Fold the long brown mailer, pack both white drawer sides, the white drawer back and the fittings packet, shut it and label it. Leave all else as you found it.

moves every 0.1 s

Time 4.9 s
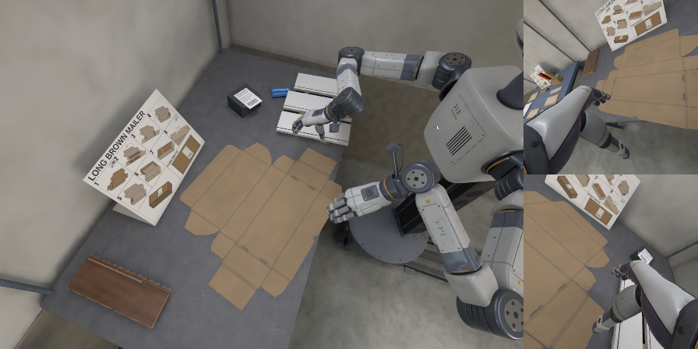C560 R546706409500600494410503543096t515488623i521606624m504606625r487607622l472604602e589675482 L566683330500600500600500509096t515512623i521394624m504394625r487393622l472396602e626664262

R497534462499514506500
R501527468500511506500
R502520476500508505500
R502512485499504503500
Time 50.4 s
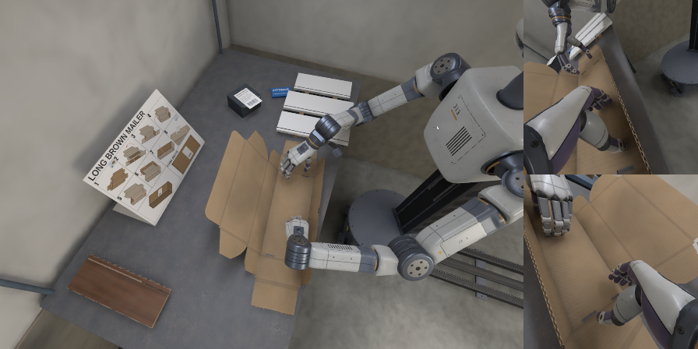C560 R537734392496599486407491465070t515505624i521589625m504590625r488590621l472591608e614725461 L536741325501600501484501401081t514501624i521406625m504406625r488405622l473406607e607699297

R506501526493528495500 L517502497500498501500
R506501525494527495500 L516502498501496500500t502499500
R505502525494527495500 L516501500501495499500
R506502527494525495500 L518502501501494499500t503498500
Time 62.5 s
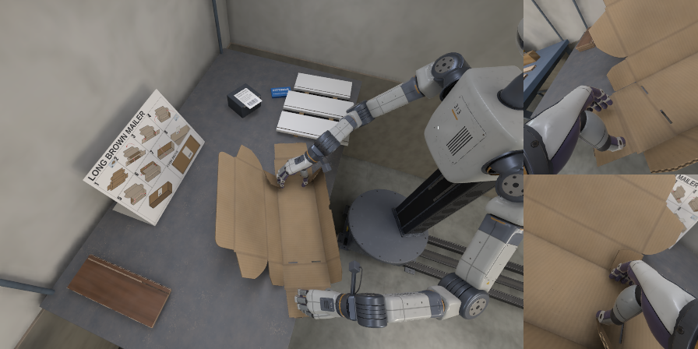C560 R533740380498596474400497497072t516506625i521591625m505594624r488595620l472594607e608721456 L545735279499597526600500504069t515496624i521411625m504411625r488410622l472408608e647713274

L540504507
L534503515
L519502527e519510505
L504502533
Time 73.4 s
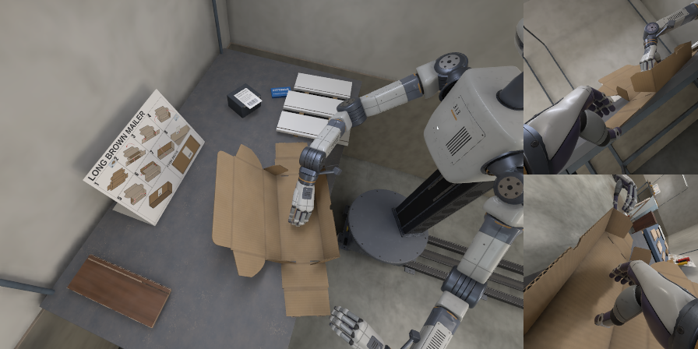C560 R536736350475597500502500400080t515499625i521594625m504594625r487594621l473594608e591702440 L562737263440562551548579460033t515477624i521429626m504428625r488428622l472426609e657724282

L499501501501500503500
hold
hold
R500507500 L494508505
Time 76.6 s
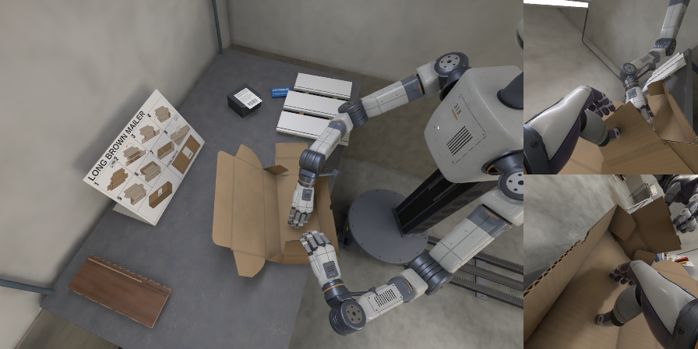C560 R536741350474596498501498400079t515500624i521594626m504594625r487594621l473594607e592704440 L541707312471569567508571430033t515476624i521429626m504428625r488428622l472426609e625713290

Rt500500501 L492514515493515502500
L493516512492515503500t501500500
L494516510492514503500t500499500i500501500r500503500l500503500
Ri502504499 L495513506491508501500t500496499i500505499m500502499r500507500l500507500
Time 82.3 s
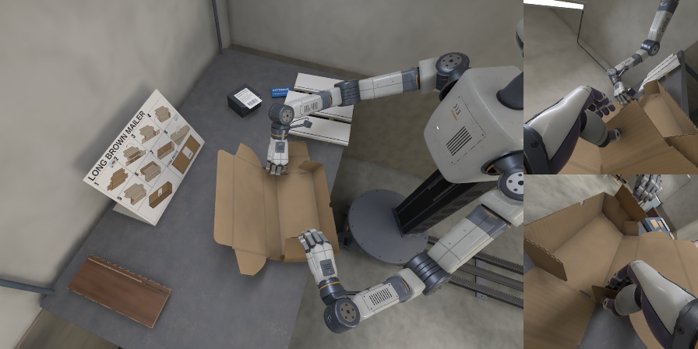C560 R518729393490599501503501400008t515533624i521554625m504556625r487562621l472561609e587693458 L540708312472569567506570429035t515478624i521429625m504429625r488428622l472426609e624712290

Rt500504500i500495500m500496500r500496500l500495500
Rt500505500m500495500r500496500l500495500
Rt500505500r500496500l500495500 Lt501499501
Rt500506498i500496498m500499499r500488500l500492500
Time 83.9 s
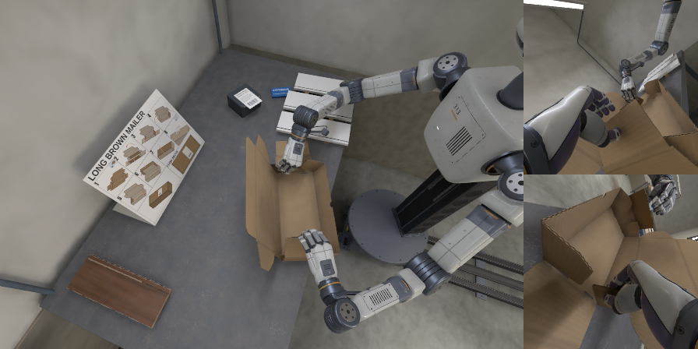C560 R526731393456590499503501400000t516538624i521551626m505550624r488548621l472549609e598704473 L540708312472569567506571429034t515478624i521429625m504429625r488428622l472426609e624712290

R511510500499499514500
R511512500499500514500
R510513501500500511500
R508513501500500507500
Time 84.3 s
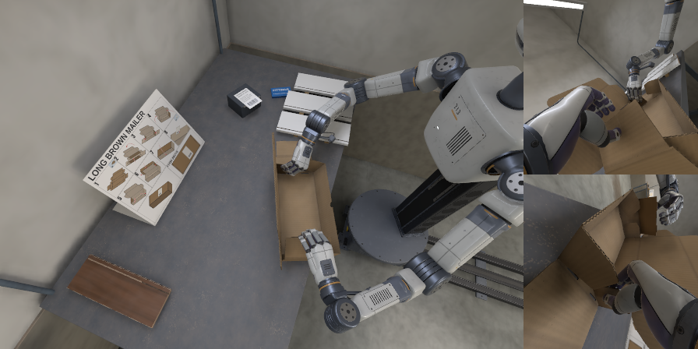C560 R529734393440580498503500400000t516538624i521551626m505550624r488547621l472549609e605709479 L540708312472569567506571429034t515478624i521429625m504429625r488428622l472426609e624712290

R506511500500500503500 Lt500500501
R503508500500500501500m500496498r500498499
hold
hold
Lt501500500
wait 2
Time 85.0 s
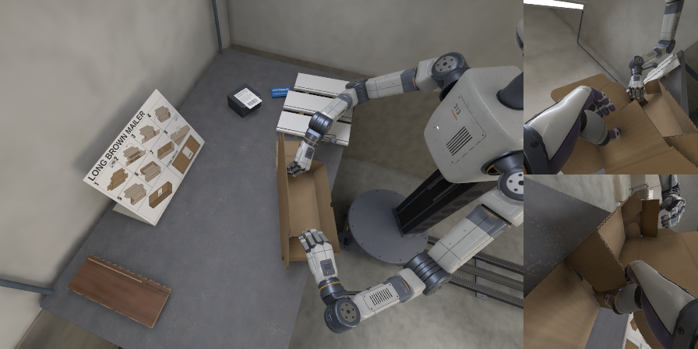C560 R530735393438578498503500400000t515538624i521551626m505550624r488547621l472549609e608711480 L540708312472569567506570429034t515478625i521429625m504429625r488428622l472426609e624712290

L499504509498505500500t501500499
L499508517496509501500
L498509518495510502500
L497509511496509502500
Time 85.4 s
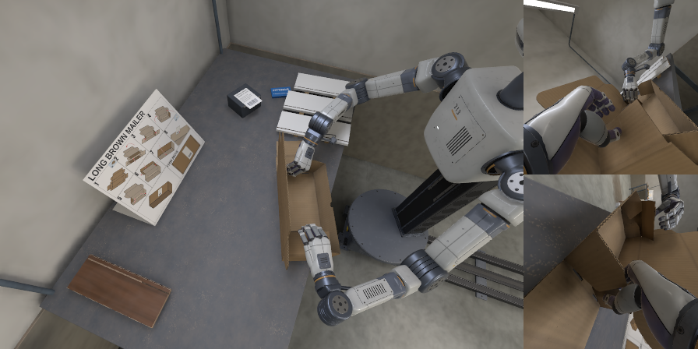C560 R530735393438578498503500400000t515539624i521551626m505550624r488548621l472549609e608711480 L540710317478572566498567426034t515477624i521429625m504429625r488428622l472426609e620710291

L496509506496508502500
L497510505495508501500t499498500i500503500m500503500r500503500l500503500
L497509504490504500500t499496500m500502500
L498507503487499500500t500488497i500508498m500504499
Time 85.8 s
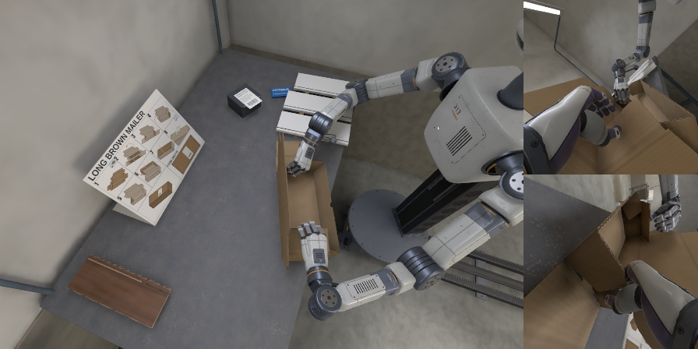C560 R530735393438578498503500400000t515539624i521551626m505550624r488548621l472549609e608711480 L539713319483577561489560421027t517473623i521431625m504431625r488430622l472429609e616706292

L498505503491498500500t501479494i499512497m501506498
L499503502497499500500t500485496i499509498
Lt499512504i500495502m500498501
Li501490503
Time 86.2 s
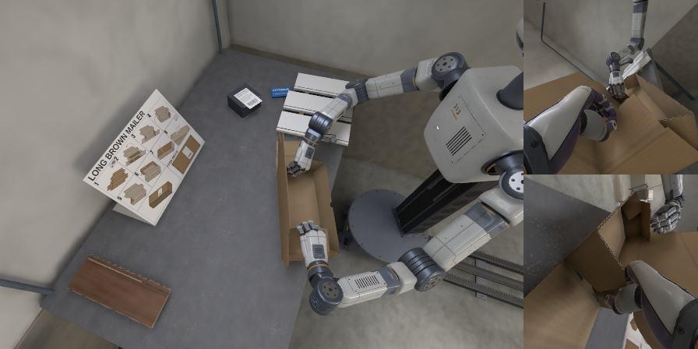C560 R530735393438578498503500400000t515539624i521551626m505550624r488548621l472549609e608711480 L539715319481582554491553416006t516459620i520440623m505435624r488431622l472429609e617707291

Li501490503
L499502500t499513502i500497500
L498503497497499499500t500513502
Rt505529486i498478489r500498499 L496503493493498499500t500513502i500501499
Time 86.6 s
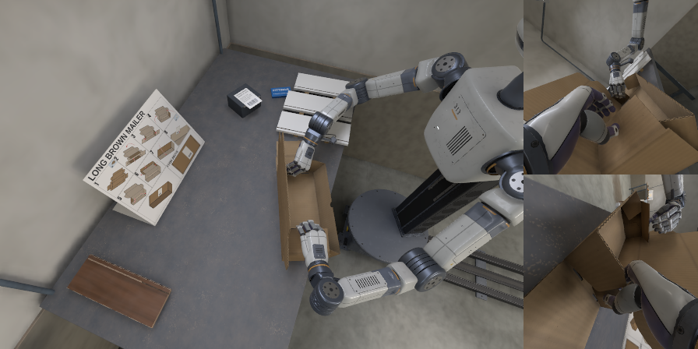C560 R530735393438578498503500400000t515539624i521551626m505550624r488548621l472549609e608711480 L539714319481583553491552415024t515470623i521431625m504431625r488431622l472429609e617706291

L496503490488498499500t500512502
L496504489484497499500t500509501
L497503491482496500500t501509500i500498500m500498500r500498500l500497500
L497501495481495500500t500499499i500498500
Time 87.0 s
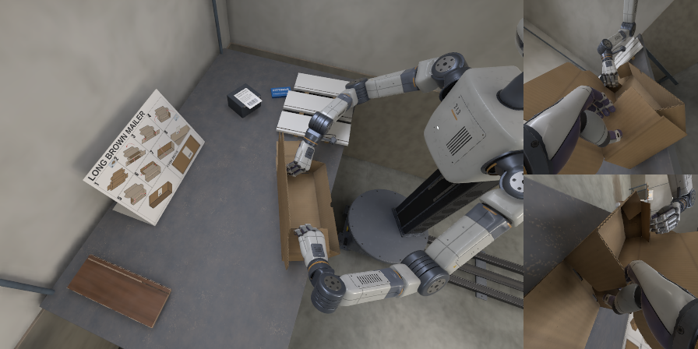C560 R530735393438578498503500400000t516539624i521551626m505550624r487548621l472549609e608711480 L538715314480592534495534406037t515483625i521431625m504431625r488431622l472429609e617703288

L498500497481496500500t500498499i500494500m500495500r500495500l500495500
L499499499481496501500
L500498499482496501500t500502500i500492500m500494500r500494500l500495500
L501498499484496501500i500493500l500496500
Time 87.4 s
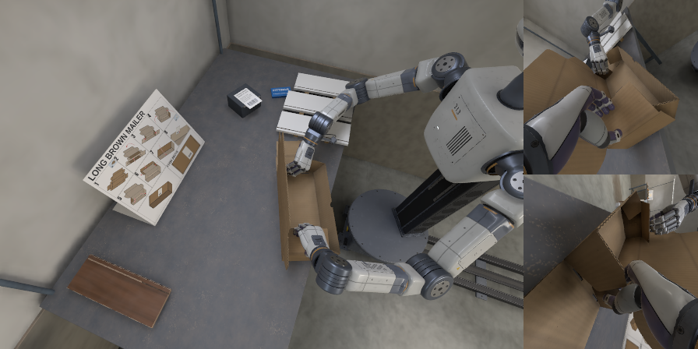C560 R530735393438578498503500400000t516539624i521551626m505550624r487548621l472549609e608711480 L537715313478597507501507400041t515481624i521424625m504426625r488425622l472424609e617701286

L500499498488497500500t500505500i500491500m500495500r500494500l500494500
L500500498r500496500
L499501498
Li500496501
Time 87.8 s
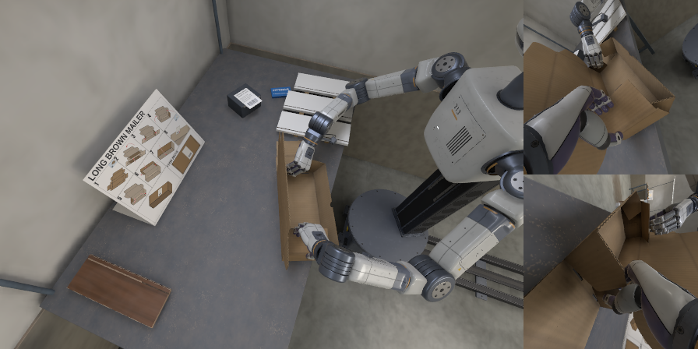C560 R530735393438578498503500400000t516539624i521551626m505550624r487548621l472549609e608711480 L538714311478597496503497400051t515486624i521418625m504421625r488420622l472418609e617700285

Li500497501
Li500498501
Li500499500
Rt502515494i499488495m500498499r500499500 L499501499t500502500i500496500m500497500r500498500l500498500
Rt501500500i500499500m500499500r500499500 L499501498
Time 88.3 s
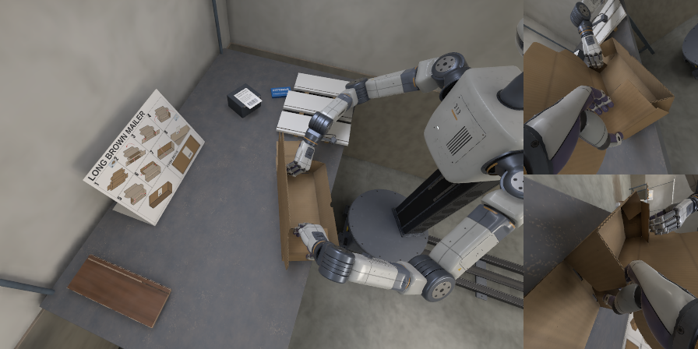C560 R530735393438578498503500400000t515538624i521551626m505550624r487548621l472549609e608711480 L538714311478597496503497400053t515487624i521417626m504419625r487419622l472417609e617700285

Rt500498500i500502500m500502500r500502500l500502500 L499501496t500505500i500493500m500495500r500495500l500496500
R500505500t500496500i500507501m500504500r500503499l500505500
R501494501500500496500t500491500i500515499m500511500r500515500l500511500 L500501498
R504474502500501492500t500483500i500523498m500516501r499520501l500520500 L500501499
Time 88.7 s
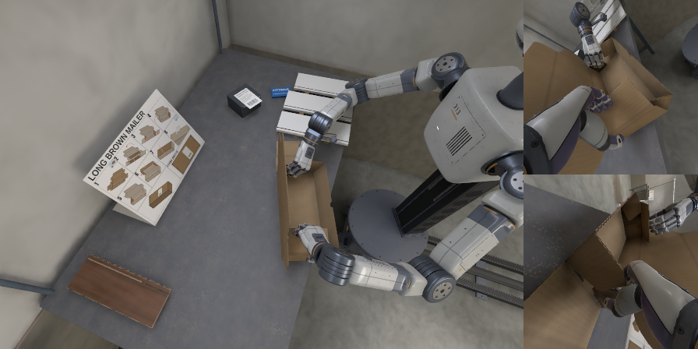C560 R531734393441581498503500400012t515531624i521559627m505557624r487556621l472557609e607711480 L538714310478597496503497400061t515491624i521413626m504415625r487415622l472413609e617700284

R511460502500501490500t500487500i500516497m500515501r500515501l500516500
R524463502501501489500t500495500i500508499m500510501r501510500l500509500 Li500499499
R534472503501501488500i500500501l501505500
R540481504501501488500 Li499500500
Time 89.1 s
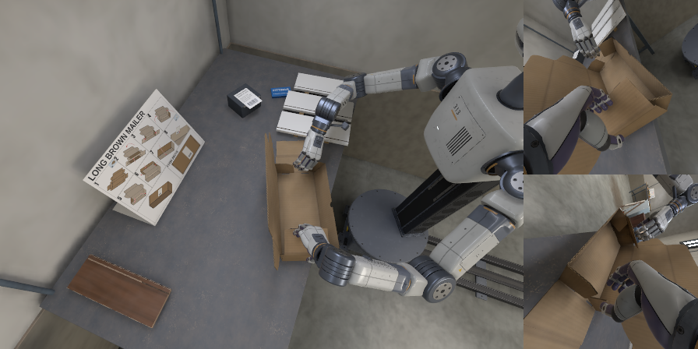C560 R542720394454589499502500400033t515522624i521571625m505570625r488570621l472571610e603705482 L538714310478597496503497400062t515491624i521413625m504415625r487415622l472413609e618700284

R536499503501501488500 Li500501500
R524521501500500488500t500501500r500501500
R512529501500500490500 Li500501500
R503518501 Li500501500
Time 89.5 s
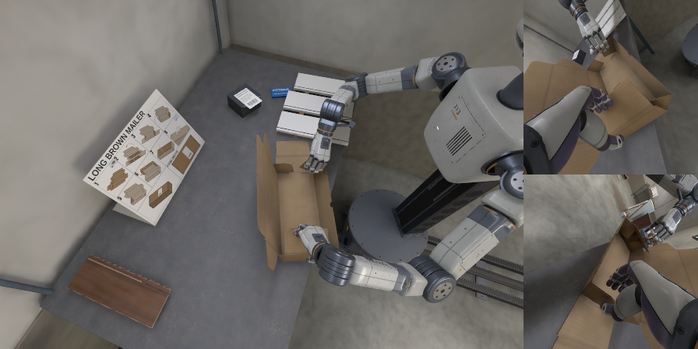C560 R552727395467594500502500400032t515523624i521570625m505570625r488571621l473572609e606707484 L538714310478597496503497400062t515491624i521414625m504415625r487415622l472413609e618700284

Li500502501
R500500499
Rt500504500i500495500m499496500r500495500l500496500
hold
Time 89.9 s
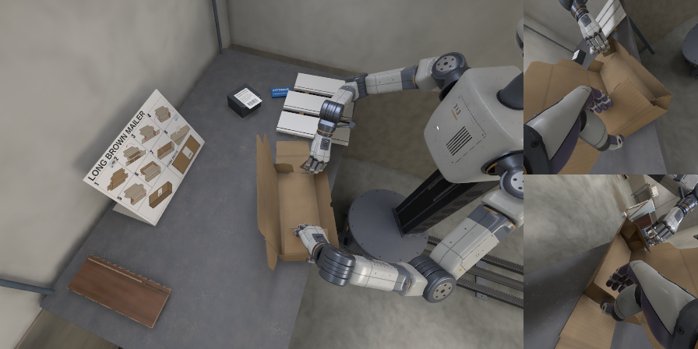C560 R552727395467595500502500400028t515525624i521568625m504568625r488569621l473571610e606707483 L538714310478597496503497400061t515491624i521415626m504415625r487415622l472413609e618700284

Rt500504500i500495500m500496500l500495500
Rt500503500i500495500m500495500r500495500l500495500
Rt500503500i500495500l500495500 Li501500500
Rt500503500i500495500m500495500r500495500l500494500
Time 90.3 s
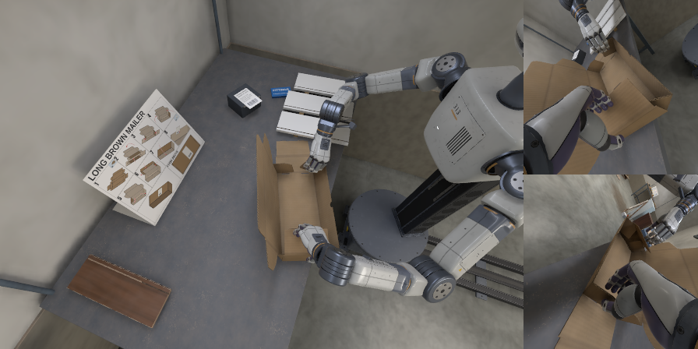C560 R552727395467595500502500400019t515529624i521562626m504563625r488563621l473564610e606707483 L538714310478597496503497400061t515491624i521416626m504415625r487415622l472413609e618700284

Rt500504500i500494500m500495500r500495500l500494500
Rt500504500i500494500m500495500r500495500l500494500
Rt500504500i500494500m500495500r500495500l500494500
Rt500504500i500494500m500495500r500495500l500494500 Li500500499
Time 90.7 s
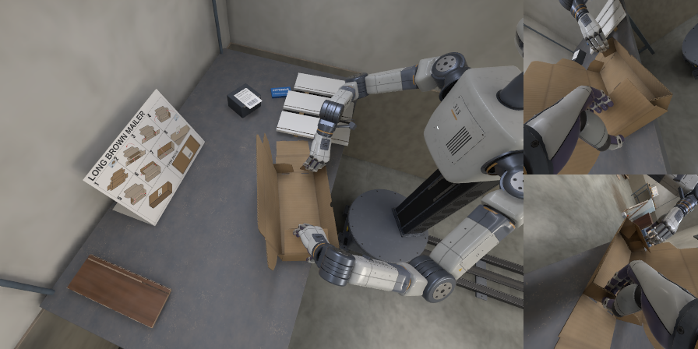C560 R552727395467595500502500400008t515533624i521555626m504557625r488557622l472557610e606707483 L538714310478597496503497400061t515491624i521416626m504415625r487415622l472413609e618700284

Rt500504500i500495500m500495500r500495500l500495500
Rt500504500m500495500r500495500
Rt500505500m500496500
Rt500506498i500495498m500499499r500493500l500496500
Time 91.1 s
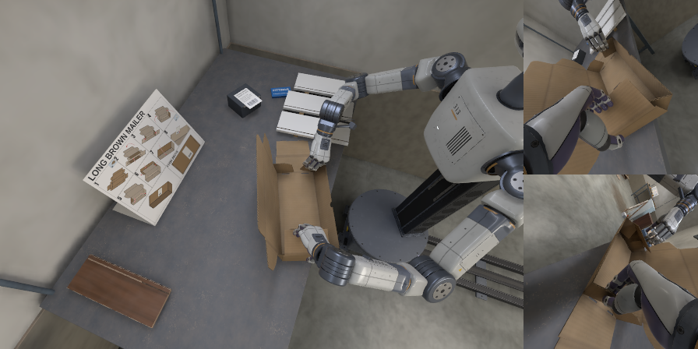C560 R552727395467595500502500400001t515535625i521551626m504552626r487552622l472553610e606707483 L538714310478597496503497400061t515491624i521416625m504415625r487415622l472413609e618700284

Rt502518493i499489495m500497497r500497499
Rt503529487i499484493m501494496r501495498 Li501499501
Rt504532485i499484493m501494497r501494497
R500500500i499483492m501494497r501495498
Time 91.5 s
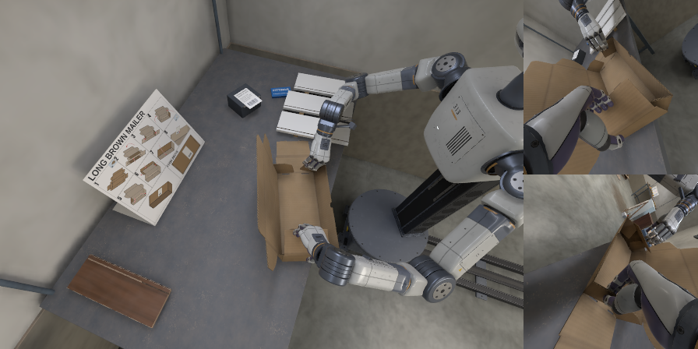C560 R552727395467595500502500400000t515537624i519549625m505550624r487550622l472549610e606707483 L538714310478597496503497400060t515491624i521416626m504415625r487415622l472413609e618700284

R497501500500500497500i500482492
R492502499500500492500m500494497r501495498 Li500498500
R488504499501501488500
R486505499501501487500
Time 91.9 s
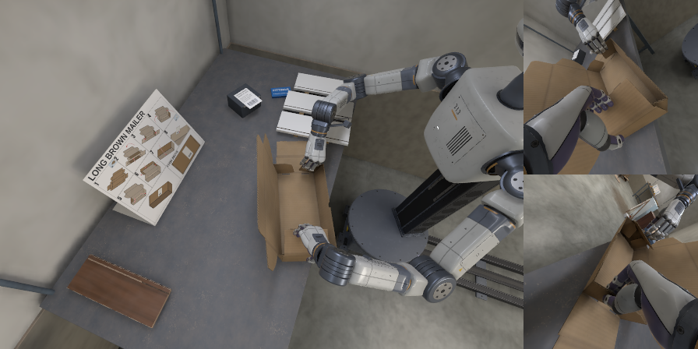C560 R549728395479598501501501400000t516537624i521549625m504550624r487550622l472549610e603706481 L538714310478597496503497400061t515491624i521416626m504415625r487415622l472413609e618700284

R487505500500500488500 L499501500
R487506499500500488500
R487508500500500489500
R488509499500500490500
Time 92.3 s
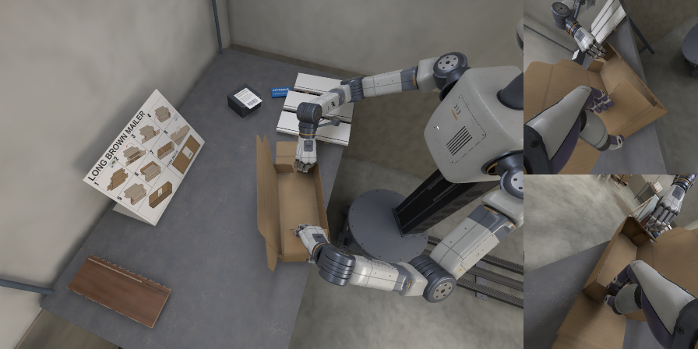C560 R545730395496600500502500400000t516537624i521549625m504550624r487550622l472549610e599704475 L538714310478597496503497400061t515491624i521416626m504415625r487415622l472413609e618700284

R491508500500500493500t503531485i498483492r501494497
R495505500
hold
Li500498500
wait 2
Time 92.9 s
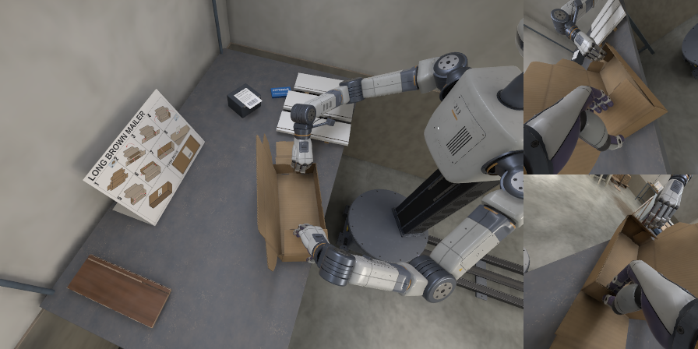C560 R544731395501600500502500400000t516537624i521549625m504550624r487550622l473549610e597703472 L538714310478597496503497400061t515491624i521416626m504415625r487415622l472413609e618700284

R500502500 L499505500
R502501500 L498508500
Ri498484492r502493497 L498508500
hold
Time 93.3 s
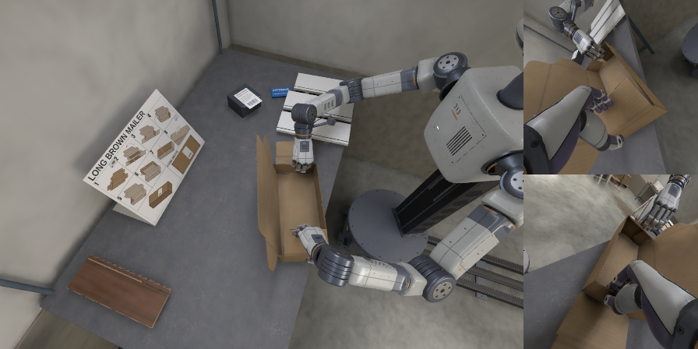C560 R544731395501600500502500400000t516537624i521549625m504550624r487549622l472549610e597703472 L537716310478597496503497400061t515491624i521415625m504415625r487415622l472413609e618701284

hold
hold
L499505498499499501500t500501500i499498499m500498500r500498500l500498500
L500509497m500499500r500499500l500499500
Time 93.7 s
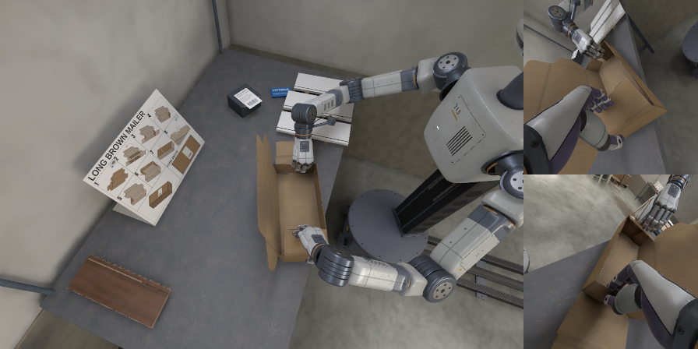C560 R544731395501600500502500400000t516537624i521549625m504550624r487549622l472549610e597703472 L538717310477597496503497400063t515492624i521413625m504414625r487414622l472412609e618701284

R500502499 L499515494503501502500i499499500
L498519492509502501500t500496500i500506501m500504500r500505500l501504500
L499519492510502501500t501492500m500502500l500504500
L499516494507502502500t501481498i500513500m500504499
